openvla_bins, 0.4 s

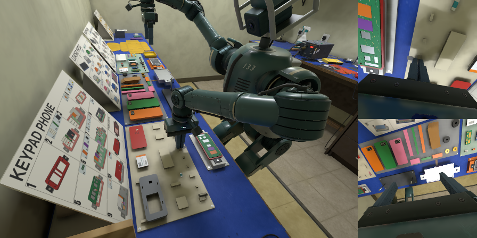R -151 -404 875, -5 80 59, -30 -58 76, 110. L 3 99 657, -6 80 60, -94 15 -29, 3. Base. Camera 480, 5 -80 -59

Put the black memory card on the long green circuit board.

128 128 128 128 128 128 255 128 125 126 128 128 129 16 128 128 128
